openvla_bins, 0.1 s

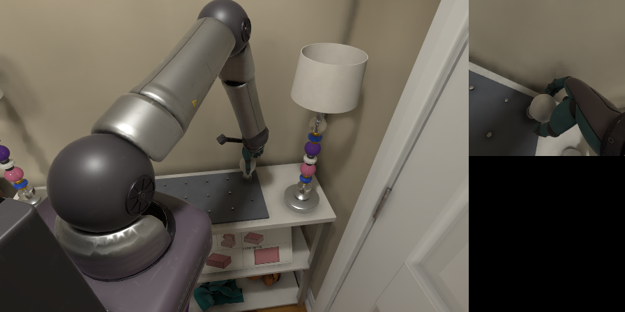R 51 26 1027, 0 77 64, 4 -64 77, 71, tips 15 4 124, 24 90 125, 6 90 125, -10 40 66, -21 40 59. Base. Camera 765, 0 -77 -64

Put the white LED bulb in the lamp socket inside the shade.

128 128 128 127 128 128 190 128 128 128 128 128 128 128 128 128 128 128 128 128 128 128 128 128 128
